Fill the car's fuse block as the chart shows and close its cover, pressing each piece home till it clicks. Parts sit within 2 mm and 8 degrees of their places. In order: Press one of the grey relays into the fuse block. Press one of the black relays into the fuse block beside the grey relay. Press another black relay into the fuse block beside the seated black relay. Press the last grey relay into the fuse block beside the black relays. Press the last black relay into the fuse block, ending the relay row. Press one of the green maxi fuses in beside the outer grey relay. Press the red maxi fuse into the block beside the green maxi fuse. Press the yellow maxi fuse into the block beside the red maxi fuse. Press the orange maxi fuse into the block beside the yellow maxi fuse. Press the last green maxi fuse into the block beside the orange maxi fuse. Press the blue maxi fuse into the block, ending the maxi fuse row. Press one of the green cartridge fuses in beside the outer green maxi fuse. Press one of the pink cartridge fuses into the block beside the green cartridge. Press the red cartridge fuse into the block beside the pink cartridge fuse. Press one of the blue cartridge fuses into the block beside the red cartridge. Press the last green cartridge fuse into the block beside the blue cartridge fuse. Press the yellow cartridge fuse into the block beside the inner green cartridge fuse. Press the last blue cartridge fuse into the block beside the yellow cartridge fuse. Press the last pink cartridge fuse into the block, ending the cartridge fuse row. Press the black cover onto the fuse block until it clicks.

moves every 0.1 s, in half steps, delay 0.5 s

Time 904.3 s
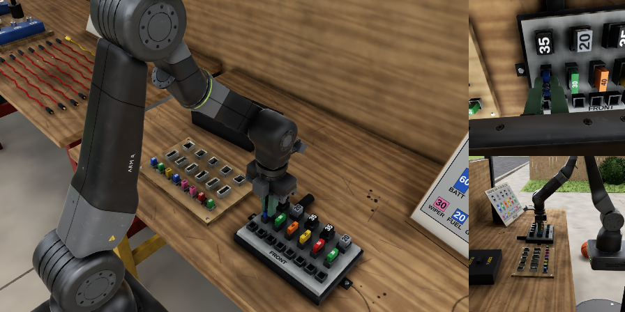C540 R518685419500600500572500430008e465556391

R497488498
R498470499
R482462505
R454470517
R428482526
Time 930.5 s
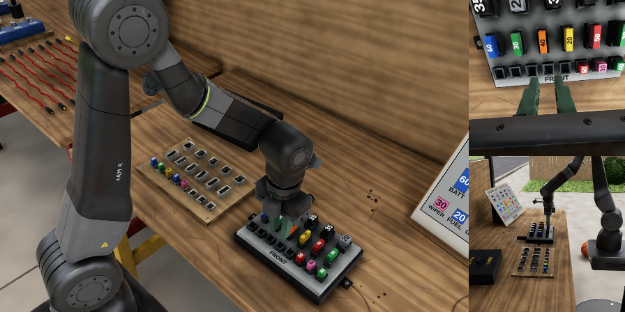C540 R520678399501600499572499430020e462551378

R420500573
R420500573
R420500573
R420500573
R421500572
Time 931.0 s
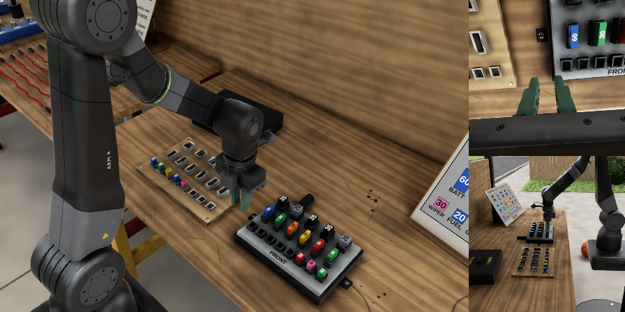C540 R499678419501600500572499430020e451549382

R421502572
R421508572
R422520570
R437534559
R459546538
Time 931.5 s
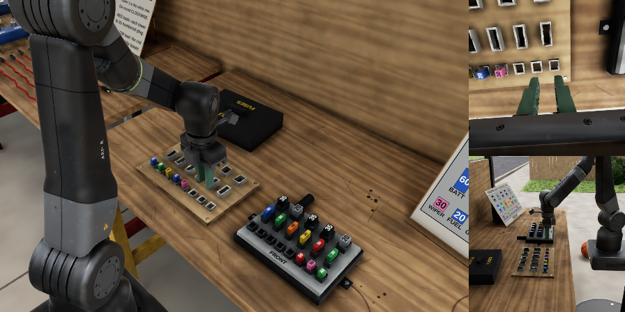C540 R478678438501600500572499430020e443549388

R482540519
R494522505
hold
hold
hold
